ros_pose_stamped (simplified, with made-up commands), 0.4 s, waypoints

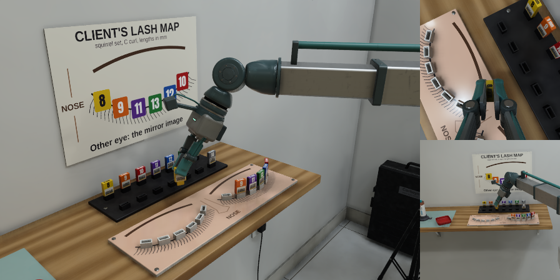R 782 537 91, 22 47 -86, 90 -43 0, 8. Camera 215 1049 461, 63 -68 -37, -73 -68 -1
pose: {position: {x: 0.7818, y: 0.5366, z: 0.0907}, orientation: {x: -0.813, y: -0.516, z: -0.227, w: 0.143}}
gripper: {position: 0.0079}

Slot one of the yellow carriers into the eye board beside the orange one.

pose: {position: {x: 0.7226, y: 0.4628, z: 0.0760}, orientation: {x: -0.863, y: -0.428, z: -0.241, w: 0.119}}
gripper: {position: 0.0001}
